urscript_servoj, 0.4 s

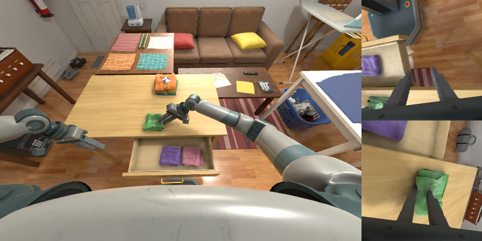R joints 44 20 -68 95 70 -55 58, 537 121 786, 0 71 -71, 0 71 71, 25. L joints 38 93 -67 129 86 -57 34, 338 429 853, 0 -26 -97, 0 97 -26, 50. Torso joints 734. Base. Head 0 57. Camera 124 2 1445, 54 0 -84, 0 -100 0
servoj([0.7758, 0.3468, -1.1922, 1.6531, 1.2230, -0.9598, 1.0105]) # right
rq_move(206) # right
servoj([0.6606, 1.6227, -1.1761, 2.2575, 1.4941, -0.9916, 0.5927]) # left
rq_move(156) # left
set_torso([0.734])
set_base([0.000, 0.000, 0.0000])
set_head([0.0010, 1.0008])

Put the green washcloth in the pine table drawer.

servoj([0.7728, 0.3357, -1.1955, 1.6378, 1.2197, -0.9567, 1.0066]) # right
rq_move(227) # right
set_base([0.000, 0.000, -0.0001])
set_head([0.0008, 0.9983])
